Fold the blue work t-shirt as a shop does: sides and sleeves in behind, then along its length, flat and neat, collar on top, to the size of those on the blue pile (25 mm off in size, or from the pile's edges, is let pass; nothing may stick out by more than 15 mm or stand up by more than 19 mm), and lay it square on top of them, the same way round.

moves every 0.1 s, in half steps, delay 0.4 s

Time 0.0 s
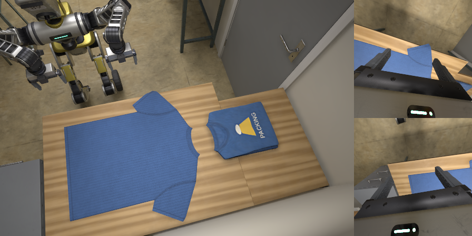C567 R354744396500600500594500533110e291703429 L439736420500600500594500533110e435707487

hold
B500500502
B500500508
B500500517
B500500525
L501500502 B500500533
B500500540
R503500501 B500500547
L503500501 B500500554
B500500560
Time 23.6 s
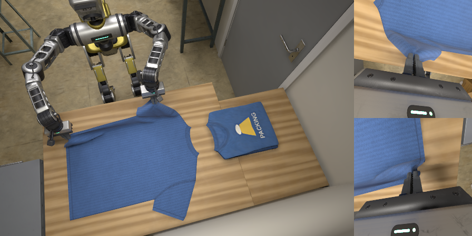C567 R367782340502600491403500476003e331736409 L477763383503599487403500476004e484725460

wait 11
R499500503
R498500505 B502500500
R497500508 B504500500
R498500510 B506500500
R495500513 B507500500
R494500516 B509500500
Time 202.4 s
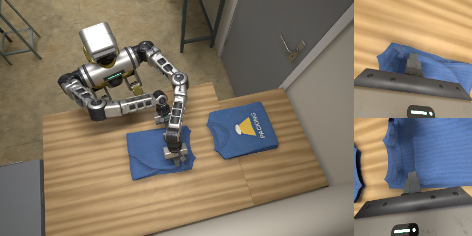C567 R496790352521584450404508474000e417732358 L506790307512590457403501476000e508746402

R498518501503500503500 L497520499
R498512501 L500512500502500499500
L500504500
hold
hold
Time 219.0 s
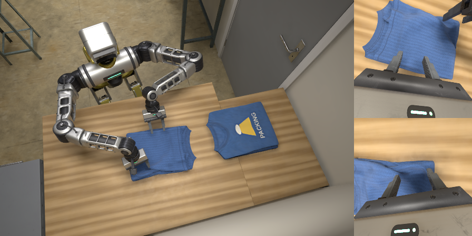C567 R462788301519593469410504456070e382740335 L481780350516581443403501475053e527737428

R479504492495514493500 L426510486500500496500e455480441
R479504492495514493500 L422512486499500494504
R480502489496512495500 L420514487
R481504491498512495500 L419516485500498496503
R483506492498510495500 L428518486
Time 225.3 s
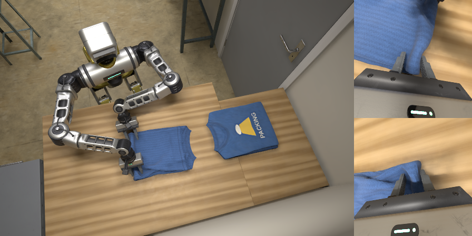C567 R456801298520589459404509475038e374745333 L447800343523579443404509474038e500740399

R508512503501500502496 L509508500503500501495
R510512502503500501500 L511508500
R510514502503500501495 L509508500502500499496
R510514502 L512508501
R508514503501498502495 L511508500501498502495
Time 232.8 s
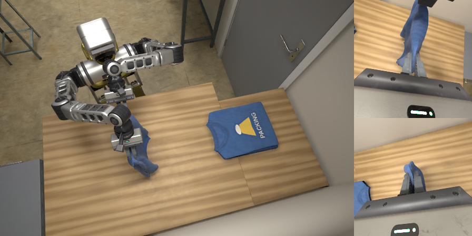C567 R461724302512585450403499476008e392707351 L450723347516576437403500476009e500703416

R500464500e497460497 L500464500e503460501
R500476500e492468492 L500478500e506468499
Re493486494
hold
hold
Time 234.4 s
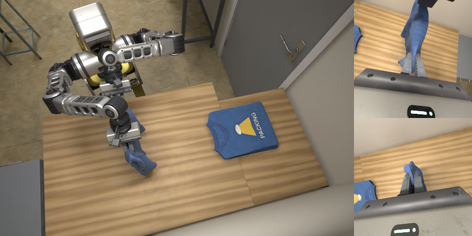C567 R461711302512585449403499476008e392693350 L450710347516576437403500476009e501689416

R500490500e498490501 L500490500e500492500
R500474500e498474501 L500474500e500476500
R500462500e498462501 L498462501e500464500
R500462500e497460499 L499462503e501462502
R500470500e497470499 L500470500e501470502
R500486500
hold
L500500500
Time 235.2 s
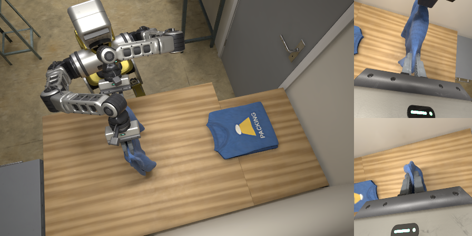C567 R461706302512585449403499476008e392688350 L450705347516576437403500476009e501685416

hold
hold
hold
R497498499 L497498499 B500500501
R495498498 L497498499500502500500 B500500504
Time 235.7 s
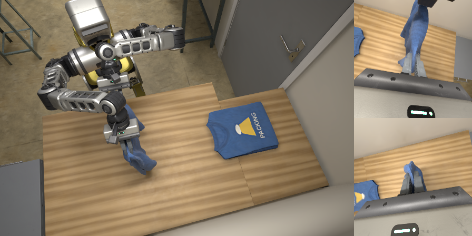C567 R461702302512585450403499476008e392685350 L450701346516576437403500476009e501681416

R492500497500502500500 L496500500 B500500507
R490500498 L495500498 B500500510
R488500497498502501500 L489500496500504500500 B500500512
R482498493498504501500 L487500495 B500500515
R476498491500506500500 L484500494498504501500 B500500517
R472500490500506500500 L482498493498506501500 B500500519
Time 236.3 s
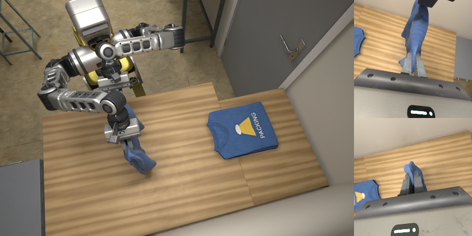C567 R462702303513586450403499475008e392685349 L451701347517576437403500475009e501681417

R469500489500506500500 L479498492500508500500 B500500520
R466500487500506500500 L476500491500508500500 B500500521
R463500486500508500500 L473500488500508500500 B500500522
R461500485500508500500 L471498489501508502500 B500500523
R459498485500508500500 L471498489499508503500 B500500523
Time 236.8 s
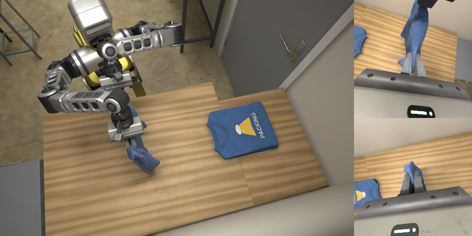C567 R465702304513585449404499473008e393684347 L452701348517576437404500473009e500681420

R458500483500508500500 L473500488498508501500 B500500522
R458500483500510500500 L473500488500508500500 B500500520
R458500483500510500500 L470500487500508500500 B500500519
R461498485500508500500 L471500489500508500500 B500500517
R464498487500506500500 L474498490500508500500 B500500515
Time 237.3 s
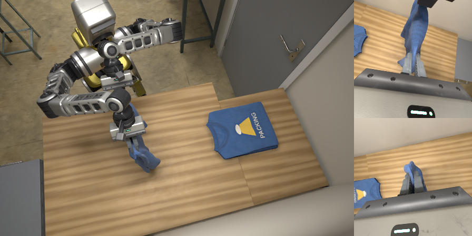C567 R466702304514585450404499472008e393685342 L453701348517576437404499472009e498681424

R467500488501506502500 L478498490500508500500 B500500513
R471500489501506502500 L481500491498506501500 B500500511
R476500491500506500500 L484500494498504501500 B500500508
R480500494 L485500496500504500500
R482500493500504500500 L487498495500504500500
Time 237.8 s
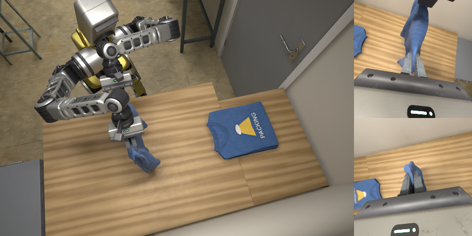C567 R465702304514585449404500473008e392685338 L452701348517576438404500473009e495681427

R487500495 L489498496
R492500497 L495500498500502500500
hold
hold
hold
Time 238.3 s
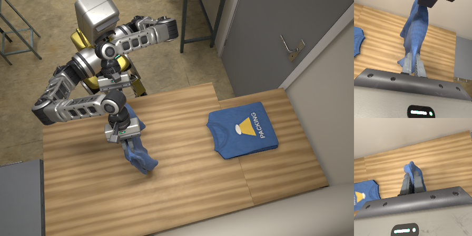C567 R461702302512585449403500476008e389686336 L450701347516576437403500476009e493681427

R500500500
B493500500
B480500500
B465500500
B453500499
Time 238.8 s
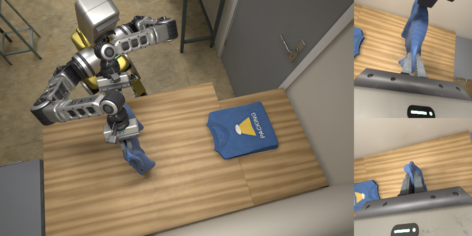C567 R461702302512585449403500476008e389686336 L449701347515576437403500476009e493681426

B445500499
B442500500
B444500500
B450500500
B460500499
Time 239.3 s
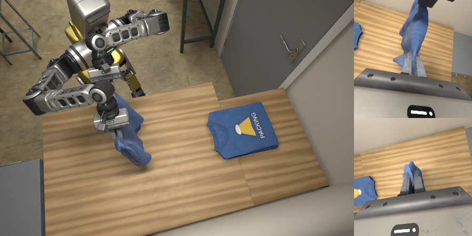C567 R447702316512585449403499476008e375686350 L436701361515576437403500476009e479681441

B474500500
B489500500
B499500504
B502500513
B501500523
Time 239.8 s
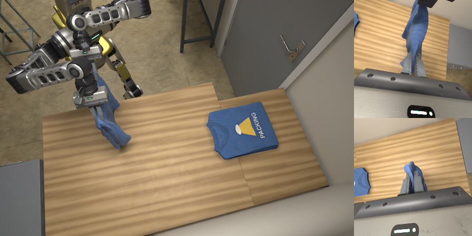C567 R430702334512585449403500476008e360686366 L419701378515576437403500476009e464681457

R502498504 B500500533
B499500542
R503500501 L503500501 B499500550
B500500557
B500500564
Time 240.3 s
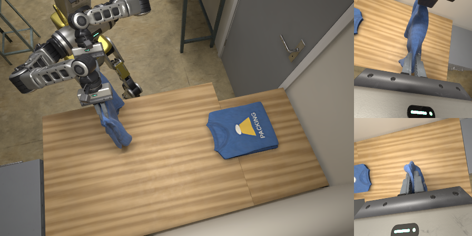C567 R437702337515585450404500471008e362686368 L423701381518576438404500472009e463681462

L503500501500498500500 B500500570
R501498502 B500500574
B500500577
R501500502500498500500 B500500579
B500500580
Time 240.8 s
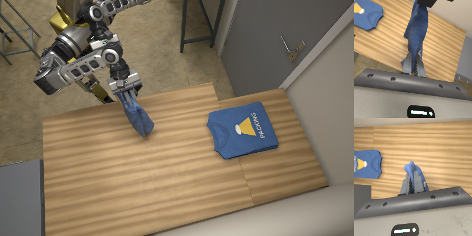C567 R465702353525585454413499452008e384686367 L443701393531576443412500452009e464681479

B500500579
B500500577
B500500573
B500500569
B500500564
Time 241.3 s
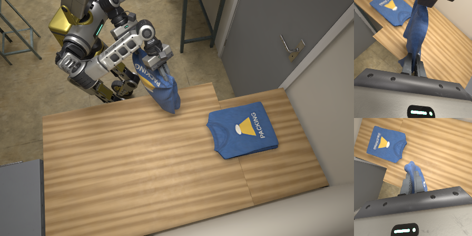C567 R498702384537586464431499427008e416686373 L465701416547576455430500428009e460681504

B500500558
R499498498 L499498498 B500500550
B500500541
B500500532
R499500498 B500500523
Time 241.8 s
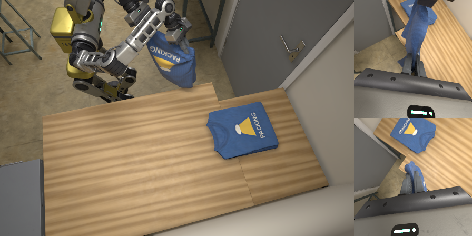C567 R519702422546585476454499411008e446686391 L478701443558576470454500411009e447681528

L499500498 B500500513
R500500496 B501500504
B508500500
B518500500
R503502503500500500500 B529500500
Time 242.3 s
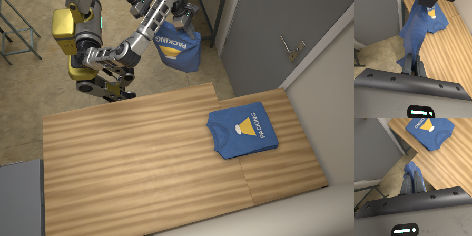C567 R524702438548585481465499406008e455686398 L481701454561576476464500407009e441681535

B539500500
B548500500
B555500500
B560500500
B564500500
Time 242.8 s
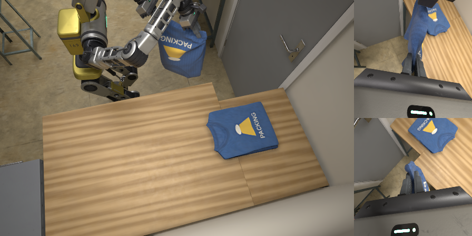C567 R535702439549585481464500407008e467686400 L492701455561576476464500407009e452681537

L500500500 B566500500
B566500499
B565500499
B562500500
B557500500
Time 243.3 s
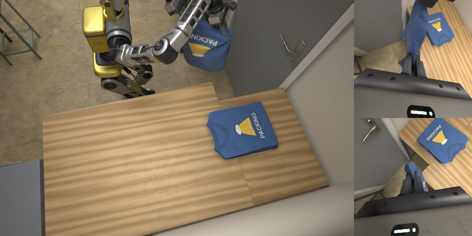C567 R565702443549585481464500407008e492686403 L522701460561576476464500407009e478681541

B551500500
B543500500
B534500500
B524500500
B514500500
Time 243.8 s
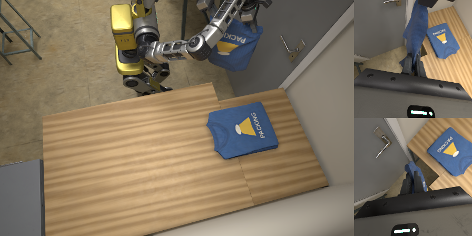C567 R598702448548585481464499407008e526686408 L556701465560576476464500407009e512681546

hold
hold
hold
hold
hold
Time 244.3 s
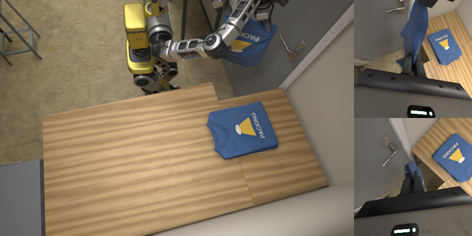C567 R613702450548585481464499407008e543686411 L570701467560576476464500407009e529681548

hold
hold
hold
hold
hold
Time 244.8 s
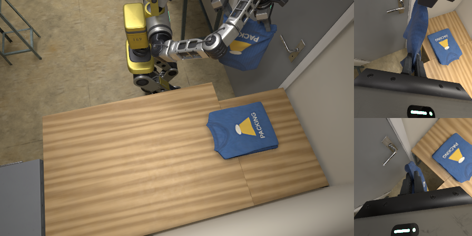C567 R612702450548585481464500407008e543686411 L569701467561576476464500407009e529681548

hold
hold
hold
hold
hold
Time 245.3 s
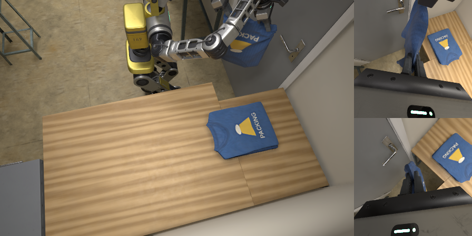C567 R612702450548585481464500407008e543686411 L569701467561576476464500407009e529681548

hold
hold
hold
hold
hold
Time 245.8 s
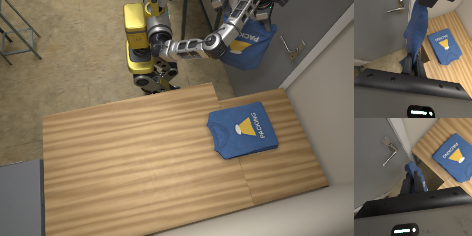C567 R612702450548585481464500407008e543686411 L569701467561576476464500407009e529681548

hold
hold
B501500500
B507500500
B514500500
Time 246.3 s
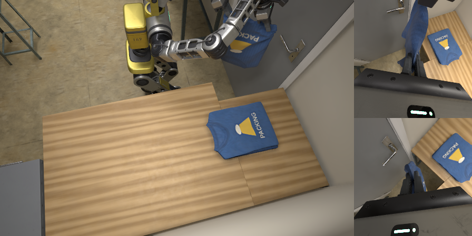C567 R612702450548585481464500407008e543686411 L569701467561576476464500407009e529681548

B515500500
B508500499
B502500494
B502500486
B505500477
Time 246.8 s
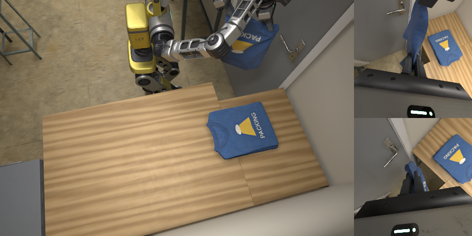C567 R617702451548585481464499407008e548686412 L574701467560576476464500407009e534681549

R504502498 L504502498 B509500469
B511500461
R499500498 B513499454
R499500498 B514499447
L499500498 B516499441
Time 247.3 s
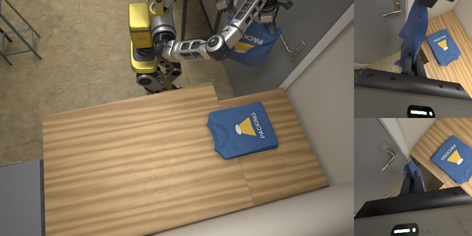C567 R616702444547585478459499409008e546686409 L575701462559576473459500409009e537681547

B518499435
B519499431
R499500498 L499500498500502500500 B520499427
R497500499500502500500 B521498423
B522498420
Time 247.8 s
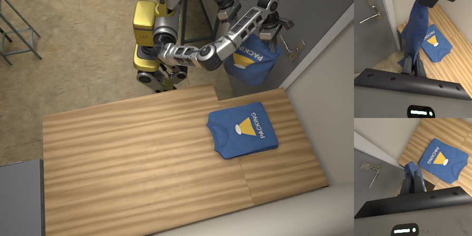C567 R611702413542585469440500420008e534686393 L575701440552576461440500420009e558681529

B522498419
B522499418
B522499418
B522498419
B521498421
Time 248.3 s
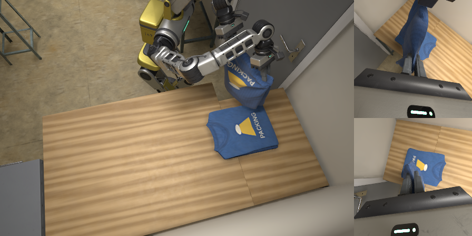C567 R596702378532585459421500439008e519686381 L568701414540576449421500439009e574681508

B520498424
B519499428
B519499432
B517499437
B516499443
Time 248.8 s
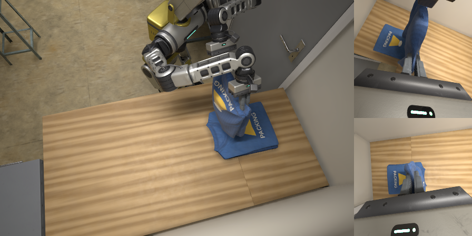C567 R568702345518585451406500466008e496686372 L552701388522576439406500466009e586681476

R500498500 B514500450
B512500456
L503498501 B509500463
R501500502 B507499472
B506499480
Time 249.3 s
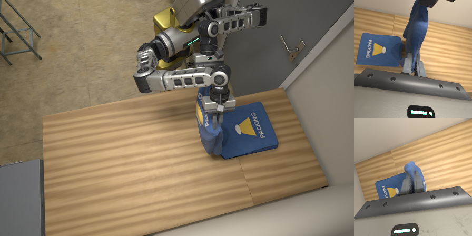C567 R540702327505585448401500489008e475686370 L535701372507576435401500489009e589681447

B504500488
R503500501 L503500501
R503498501
hold
R499500498500500500500
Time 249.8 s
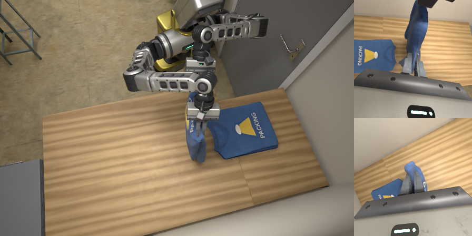C567 R526702320499585448400500500008e465686370 L526701366499576435400500501008e588681433

hold
L500500500
hold
hold
R500500500
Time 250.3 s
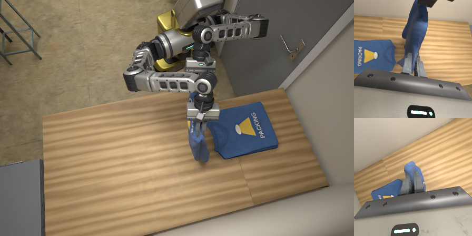C567 R526702320499585448400500500008e465686371 L526701366499576435400500501008e588681432

hold
hold
hold
hold
hold
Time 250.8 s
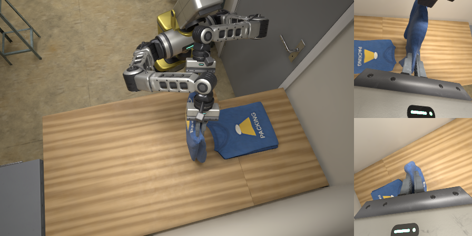C567 R526702320499585448400500501008e465686371 L526701366499576435400500501008e588681432

hold
hold
hold
hold
hold
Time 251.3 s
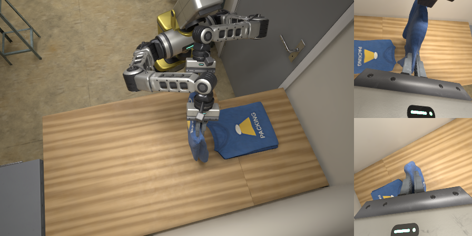C567 R526702320499585448400500501008e465686371 L526701366499576435400500501008e588681432

hold
hold
hold
hold
hold
